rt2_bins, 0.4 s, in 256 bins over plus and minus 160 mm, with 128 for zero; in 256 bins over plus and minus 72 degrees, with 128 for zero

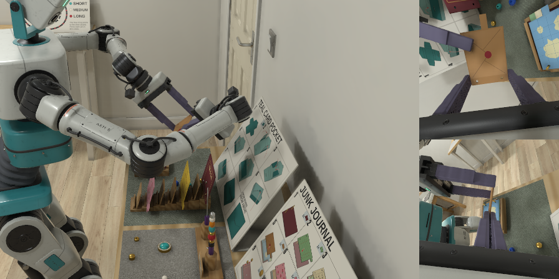R 472 -183 172, -26 79 -56, 62 -31 -72, 1. L 491 -100 165, 62 -30 -72, -55 48 -68, 83. Base. Camera -60 -1413 865, 39 79 -48, 90 -43 2

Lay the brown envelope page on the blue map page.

0 128 128 128 128 128 128 220 128 128 128 128 128 128 109 128 128 128
